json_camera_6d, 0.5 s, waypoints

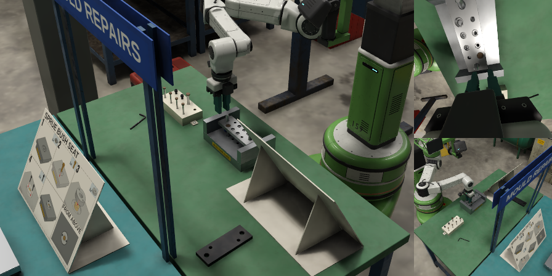R 53 -105 1943, 3 79 61, -83 36 -43, 23. Base. Camera 2103, -3 -79 -61
{"arm": {"position": [0.053, -0.105, 1.943], "rotation": [0.557, 0.495, -0.667, -0.830, 0.358, -0.428], "gripper": 0.023}, "base": [0.000, 0.000, 0.000]}

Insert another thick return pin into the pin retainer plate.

{"arm": {"position": [-0.065, -0.184, 2.084], "rotation": [0.557, 0.495, -0.667, -0.830, 0.359, -0.426], "gripper": 0.026}, "base": [0.000, 0.000, 0.000]}
